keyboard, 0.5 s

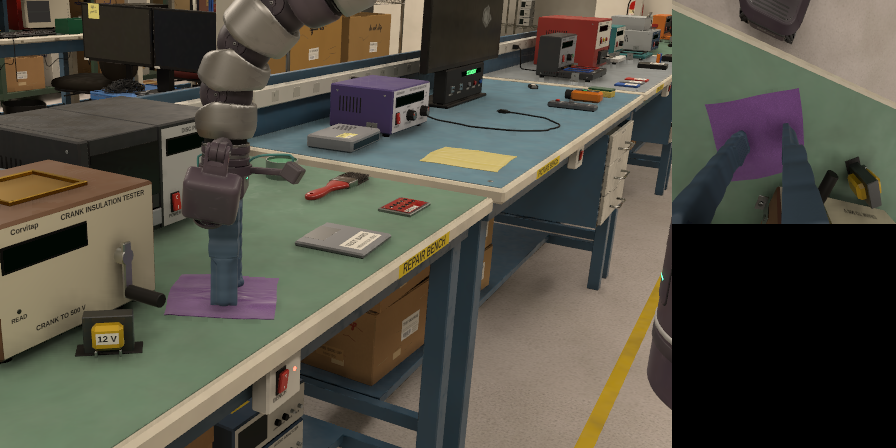R -136 432 1006, 0 100 -10, 3 -10 -99, 59. Camera 450, 1 31 95, 100 -4 0

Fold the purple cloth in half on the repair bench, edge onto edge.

> f9
